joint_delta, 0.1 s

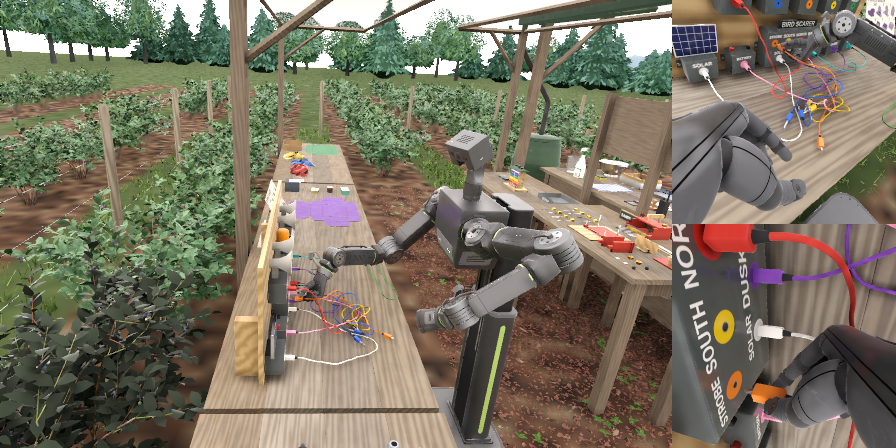R joints 40 1 -35 70 30 -59 163, 657 58 909, 68 72 -16, -5 -17 -98, 3, tips 12 27 105, 13 48 106, 5 38 53, -9 36 47, -18 35 43. L joints 39 117 -73 115 -18 55 141, 272 373 1021, -36 -66 -66, -93 34 18, 11, tips 12 -23 105, 13 -56 105, 5 -37 62, -8 -34 56, -18 -33 50. Torso joints 759. Base. Camera 668 1474 1739, -8 -93 -35, -100 7 5

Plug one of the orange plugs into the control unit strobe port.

R506499502486505505493497t502512497i502487495m500500500r500500500l501499501 L500500500500500500500499t500500500i500501500m500500500r500500499l500500500
